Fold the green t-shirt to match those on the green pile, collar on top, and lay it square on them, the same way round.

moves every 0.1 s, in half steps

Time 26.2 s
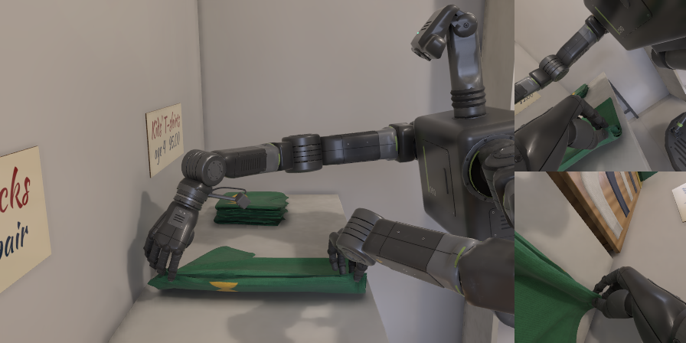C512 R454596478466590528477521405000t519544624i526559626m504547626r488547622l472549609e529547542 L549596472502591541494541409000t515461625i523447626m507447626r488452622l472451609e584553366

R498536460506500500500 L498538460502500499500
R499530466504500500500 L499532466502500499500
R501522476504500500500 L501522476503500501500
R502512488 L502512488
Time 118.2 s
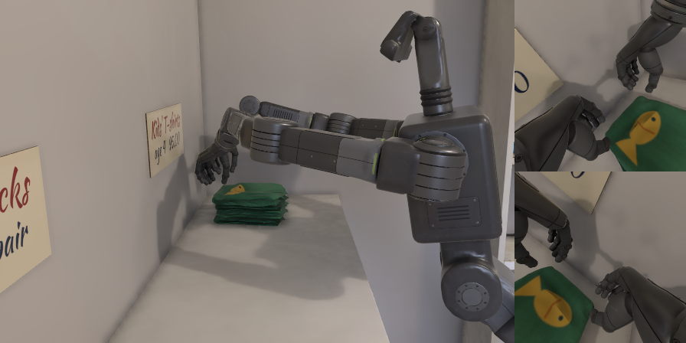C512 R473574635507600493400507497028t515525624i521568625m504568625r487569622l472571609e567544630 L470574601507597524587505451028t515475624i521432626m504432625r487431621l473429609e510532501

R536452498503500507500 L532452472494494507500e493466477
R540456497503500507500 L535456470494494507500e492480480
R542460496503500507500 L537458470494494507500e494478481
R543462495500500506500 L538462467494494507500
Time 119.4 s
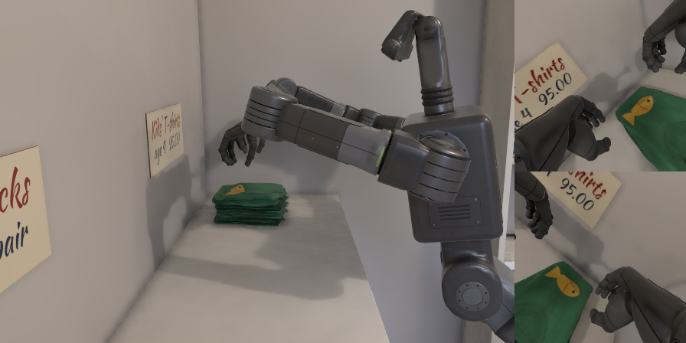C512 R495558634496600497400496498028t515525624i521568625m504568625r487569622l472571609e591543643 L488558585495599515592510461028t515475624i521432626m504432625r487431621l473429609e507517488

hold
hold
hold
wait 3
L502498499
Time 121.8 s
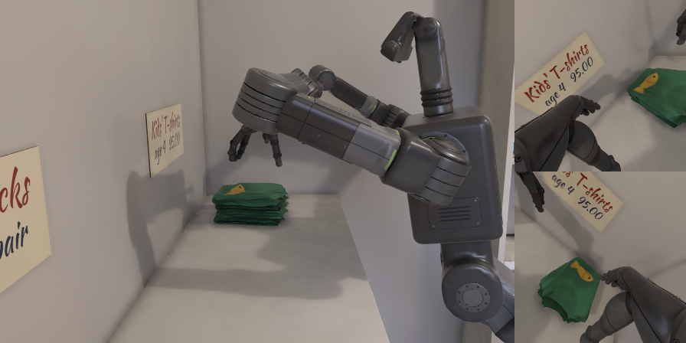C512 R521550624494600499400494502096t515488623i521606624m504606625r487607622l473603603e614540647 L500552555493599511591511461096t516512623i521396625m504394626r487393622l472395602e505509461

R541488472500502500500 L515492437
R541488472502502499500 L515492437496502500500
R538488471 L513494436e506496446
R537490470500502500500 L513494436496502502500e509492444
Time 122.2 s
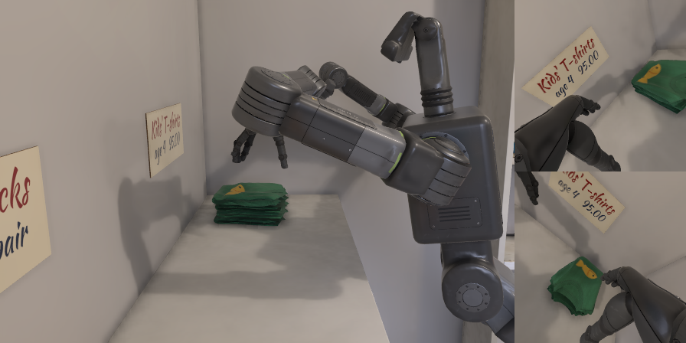C512 R529548619494600500400494503096t515488623i521606624m504606625r487607622l473603603e619540647 L503551543493599509591510460096t516512623i521396625m504394626r487393622l472395602e506509451

R537490470500504500500 L513494436
R537490470 L513496436496502502500
R533490469 L510496435
R530492468501502497500 L506496437498502501500
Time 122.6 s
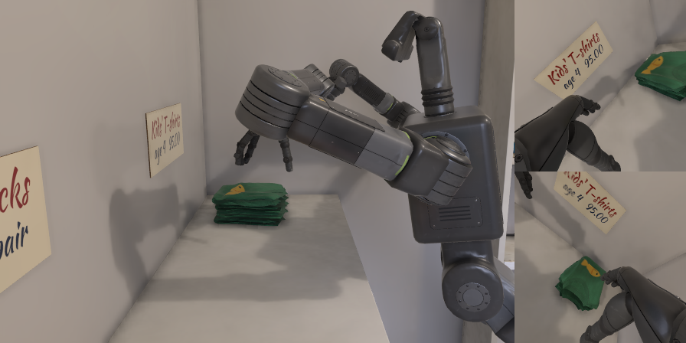C512 R537547613494600500400494505096t515488623i521606624m504606625r487607622l473603603e623539647 L506550530492599507590511458096t516512623i521396625m504394626r487393622l472395602e508509440

R525494472 L506496446498502501500
R519496477500502500500 L506498461
L504498479497502499500
hold
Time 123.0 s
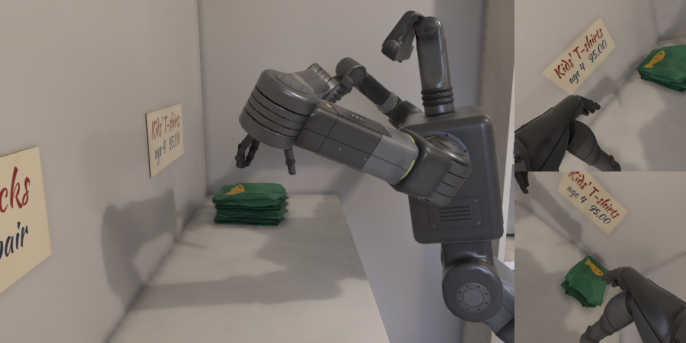C512 R541546609494600501400494507096t515488623i521606624m504606625r487607622l473603603e624538646 L506550521491599506590510457096t516512623i521396625m504394626r487393622l472395602e510510432

L501498497
hold
hold
hold
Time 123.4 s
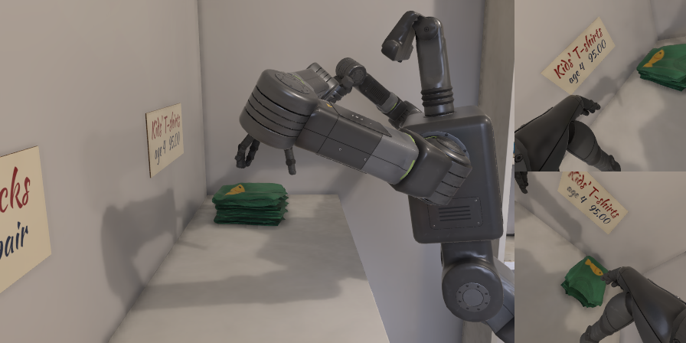C512 R541546609495600500400494507096t515488623i521606624m504606625r487607622l473603603e624538646 L506550521492599506590510457096t516512623i521396625m504394626r487393622l472395602e510510432

hold
hold
hold
hold
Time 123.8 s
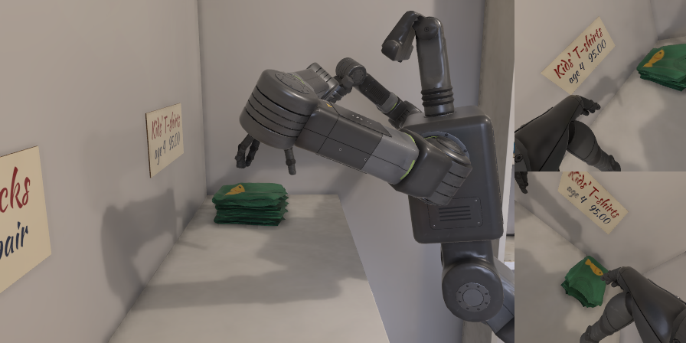C512 R541546609495600500400495507096t515488623i521606624m504606625r487607622l473603603e624538646 L506550521492599506590510457096t516512623i521396625m504394626r487393622l472395602e510510432

hold
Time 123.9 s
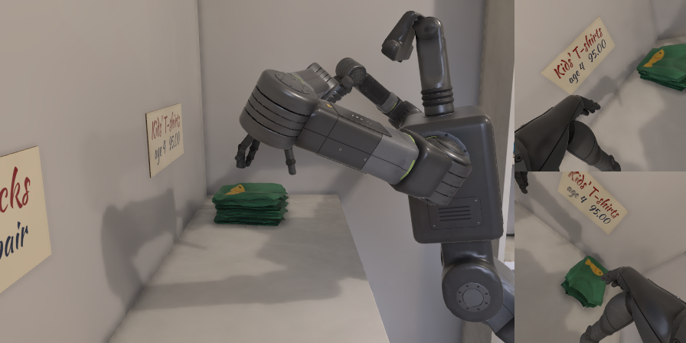C512 R541546609495600500400495507096t515488623i521606624m504606625r487607622l473603603e624538646 L506550521492599506590510457096t516512623i521396625m504394626r487393622l472395602e510510432

hold
hold
hold
hold
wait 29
done
